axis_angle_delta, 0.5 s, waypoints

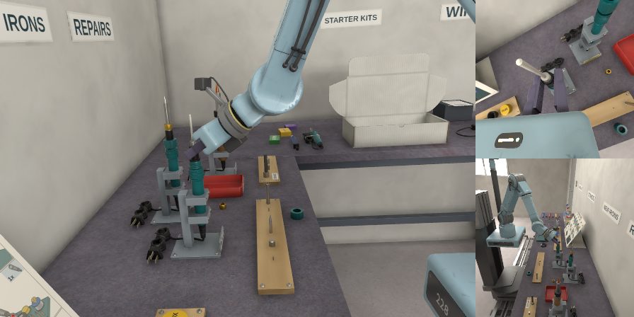R 533 -311 209, 78 -25 -58, -30 -95 1, 16. Base. Camera 411 347 404, 6 -95 -31, -100 -4 -7

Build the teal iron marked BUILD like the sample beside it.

position: 0.0 0.0 -1.3; rotation: 0.26 0.97 -0.02 0.2; gripper: 0.0
base: 0.0 0.0 0.0
